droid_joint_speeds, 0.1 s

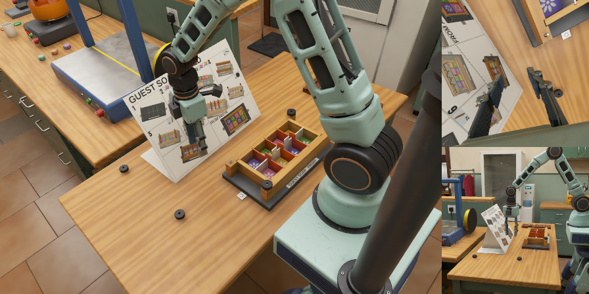R joints -6 25 2 112 -1 42 112, 472 58 121, 0 0 -100, -97 23 0, 52. Torso joints 410. Base. Camera -111 434 774, 56 -44 -70, -69 -72 -10

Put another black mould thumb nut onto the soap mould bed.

[-0.37, 0.22, 0.30, -0.33, -0.25, 0.13, -0.44, 0.62, 0.000, 0.000, 0.000, 0.00]
